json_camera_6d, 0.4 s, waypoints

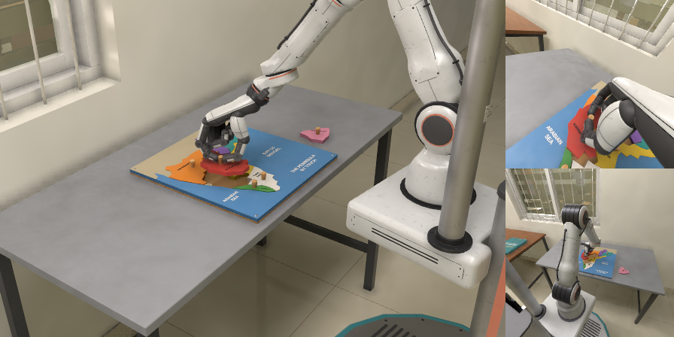R -87 -15 1650, -9 97 21, -97 -13 20, 1, tips 25 50 154, 26 80 157, 9 64 89, -14 61 79, -31 59 72. Base. Camera 870, -1 -87 -49
{"arm": {"position": [-0.087, -0.015, 1.650], "rotation": [-0.223, 0.190, -0.956, -0.971, -0.132, 0.201], "gripper": 0.001, "thumb": [0.025, 0.050, 0.154], "index": [0.026, 0.080, 0.157], "middle": [0.009, 0.064, 0.089], "ring": [-0.014, 0.061, 0.079], "little": [-0.031, 0.059, 0.072]}, "base": [0.000, 0.000, 0.000]}

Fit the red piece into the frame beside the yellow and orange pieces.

{"arm": {"position": [-0.084, 0.002, 1.673], "rotation": [-0.092, 0.182, -0.979, -0.994, -0.073, 0.080], "gripper": 0.000, "thumb": [0.025, 0.057, 0.152], "index": [0.027, 0.074, 0.154], "middle": [0.009, 0.063, 0.089], "ring": [-0.014, 0.061, 0.079], "little": [-0.031, 0.059, 0.072]}, "base": [0.000, 0.000, 0.000]}
